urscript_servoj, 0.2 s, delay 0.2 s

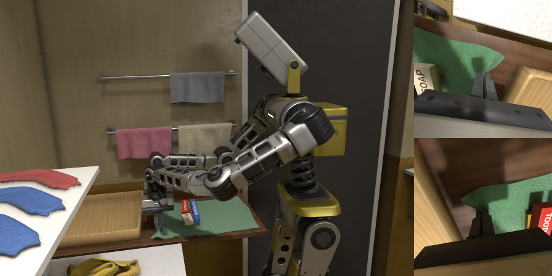R joints 42 -4 -14 57 7 -97 -84, 544 -127 15, 1 1 -100, -99 -14 -1, 3. L joints 57 3 -66 53 51 -86 -38, 524 33 15, 1 0 -100, 99 14 1, 3. Torso joints 486. Base. Camera 361 1012 571, -2 -97 -23, -100 3 -3
servoj([0.7316, -0.0686, -0.2503, 0.9866, 0.1210, -1.6995, -1.4638]) # right
rq_move(247) # right
servoj([0.9988, 0.0583, -1.1454, 0.9321, 0.8871, -1.4964, -0.6609]) # left
rq_move(247) # left
set_torso([0.486])
set_base([0.000, 0.000, 0.0000])

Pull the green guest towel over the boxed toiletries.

servoj([0.5627, -0.0267, -0.2695, 1.3290, 0.0965, -1.6798, -1.4383]) # right
rq_move(252) # right
servoj([0.9568, 0.1678, -1.1990, 1.2590, 0.7342, -1.5068, -0.4520]) # left
rq_move(252) # left
